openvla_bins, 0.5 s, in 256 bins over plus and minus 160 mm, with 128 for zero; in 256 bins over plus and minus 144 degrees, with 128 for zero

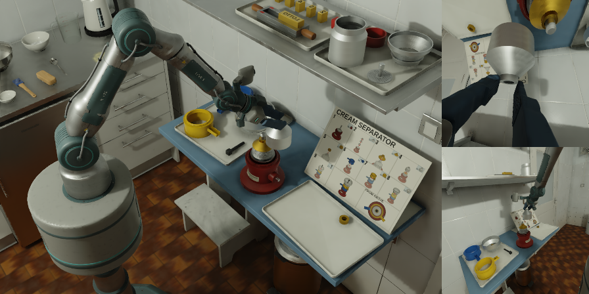R 205 -105 1753, 79 25 56, -20 -76 61, 30. Base. Camera 1449, -4 -74 -67

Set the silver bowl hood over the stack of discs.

90 101 163 128 124 124 64 128 128 128
